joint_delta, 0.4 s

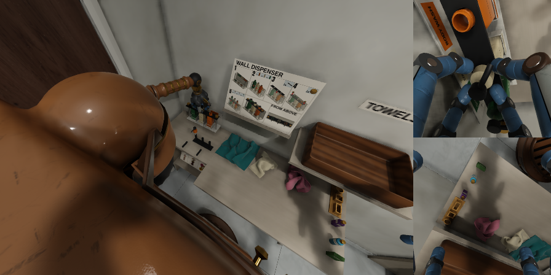R joints 83 74 -70 127 88 -115 -49, 487 -454 468, 0 0 -100, 0 100 0, 195, tips 0 -110 179, 109 0 179, 0 109 179, -109 0 179. L joints 82 71 -95 84 68 -71 43, 653 679 200, 21 4 -98, -75 -63 -19, 40, tips 0 30 179, 30 0 178, 0 -30 179, -29 0 179. Torso joints 511. Base. Head 45 53. Camera 87 53 946, 42 42 -80, 71 -70 0

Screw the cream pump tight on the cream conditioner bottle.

L480510497472523485413475t500491499i492500500m500509500r508500500 B500500500
